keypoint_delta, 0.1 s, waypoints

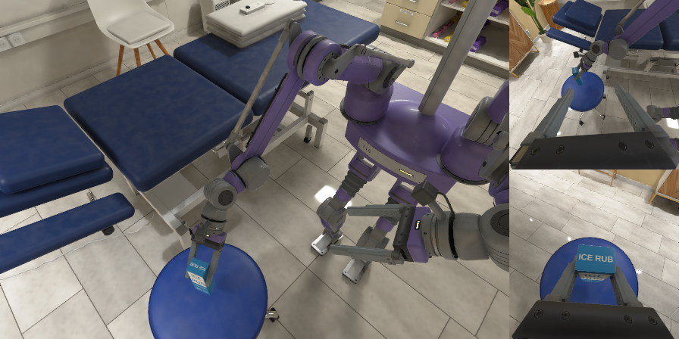R -156 802 286, -26 72 -65, -93 0 37, 49. L 165 497 264, -70 60 38, 49 2 87, 80. Camera 1502, -1 77 63, 100 1 0

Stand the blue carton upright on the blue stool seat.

R501517498491501503509501496 L500500500
